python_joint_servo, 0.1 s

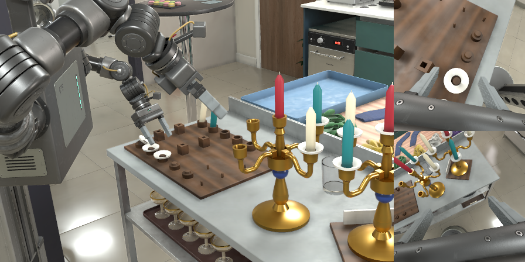R joints 145 55 -104 122 -69 17 144, 497 -277 525, 55 30 -78, 39 -92 -8, 110. L joints 106 118 -128 116 -45 9 -134, 276 525 106, 46 -39 -80, -64 -77 0, 79. Torso joints 928. Camera 541 -1300 889, -6 92 -39, 100 4 -7
right.servo_j([2.530, 0.960, -1.823, 2.134, -1.202, 0.297, 2.519])
right.gripper.move(0.110)
left.servo_j([1.848, 2.058, -2.232, 2.019, -0.781, 0.158, -2.338])
left.gripper.move(0.079)
torso.move(0.928)

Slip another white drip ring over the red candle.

right.servo_j([2.528, 0.958, -1.824, 2.128, -1.202, 0.297, 2.514])
left.servo_j([1.872, 2.058, -2.328, 1.971, -0.728, 0.162, -2.398])
